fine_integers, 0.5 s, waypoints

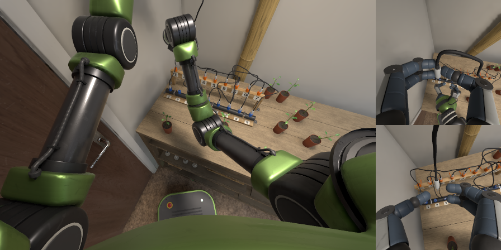R 730 -82 1222, 55 -40 -74, -62 -78 -4, 27, tips 0 -23 129, 12 21 131, -12 22 131. L 794 -51 1497, 64 -21 -74, -40 -91 -8, 6, tips 0 11 128, 12 -11 130, -12 -12 130. Base. Camera 103 -9 1610, 50 -7 -86, -13 -99 0
73048,-8177,122210,25919,-9291,10339,2711,0,-2270,12941,1151,2145,13089,-1151,2156,13076,79428,-5093,149676,27955,-6299,11081,579,0,1124,12819,1152,-1129,13033,-1151,-1200,13039,0,0,0

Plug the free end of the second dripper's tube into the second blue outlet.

73333,-8448,122294,25885,-9354,10328,2719,0,-2277,12935,1152,2155,13081,-1151,2166,13068,79467,-5081,149646,27956,-6295,11066,0,0,622,12538,1152,-653,12765,-1151,-679,12779,-4,5,4
